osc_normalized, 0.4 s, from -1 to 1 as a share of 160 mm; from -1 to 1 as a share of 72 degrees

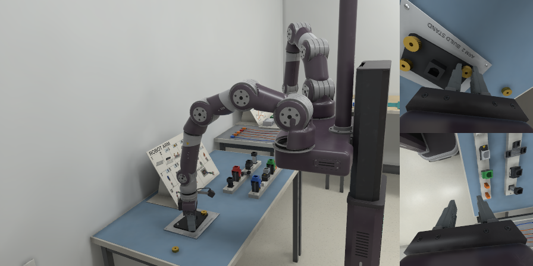R 235 -414 254, 0 1 -100, 100 -4 0, 48. L 459 214 26, -1 0 -100, -43 90 1, 23. Base. Camera -199 1181 762, 50 -82 -29, -86 -50 -8

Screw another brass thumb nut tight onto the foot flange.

[0.000, 0.000, 0.000, 0.000, 0.000, 0.000, -0.02, 0.001, 0.002, -0.001, -0.005, 0.000, -0.629, 0.84, 0.000, 0.000, 0.000]
